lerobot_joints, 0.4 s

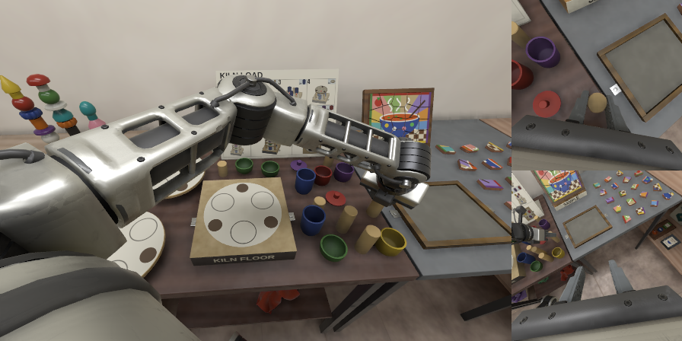R joints 148 105 -115 129 -88 83 12, 371 -367 292, 61 19 -77, 30 -95 0, 44. L joints 88 2 -107 70 -115 60 70, 572 -53 68, 49 -9 -87, -17 -98 0, 30. Torso joints 374. Base. Head 32 43. Camera 111 44 473, 63 39 -68, 53 -85 0
{"right_j1.pos": 147.8, "right_j2.pos": 104.7, "right_j3.pos": -115.0, "right_j4.pos": 129.3, "right_j5.pos": -87.8, "right_j6.pos": 83.1, "right_j7.pos": 11.6, "right_grip.pos": 40, "left_j1.pos": 87.9, "left_j2.pos": 2.0, "left_j3.pos": -107.0, "left_j4.pos": 70.2, "left_j5.pos": -115.5, "left_j6.pos": 59.8, "left_j7.pos": 69.9, "left_grip.pos": 27, "t1.pos": 374.2, "forward.pos": 0.0, "left.pos": 0.0, "turn_left.pos": 0.0, "pan.pos": 31.8, "tilt.pos": 42.5}

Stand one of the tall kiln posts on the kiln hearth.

{"right_j1.pos": 147.8, "right_j2.pos": 104.7, "right_j3.pos": -115.0, "right_j4.pos": 129.4, "right_j5.pos": -87.8, "right_j6.pos": 83.2, "right_j7.pos": 11.7, "right_grip.pos": 40, "left_j1.pos": 88.6, "left_j2.pos": 2.8, "left_j3.pos": -106.7, "left_j4.pos": 71.6, "left_j5.pos": -115.2, "left_j6.pos": 60.3, "left_j7.pos": 70.1, "left_grip.pos": 20, "t1.pos": 374.2, "forward.pos": 0.0, "left.pos": 0.0, "turn_left.pos": 0.0, "pan.pos": 31.9, "tilt.pos": 42.4}
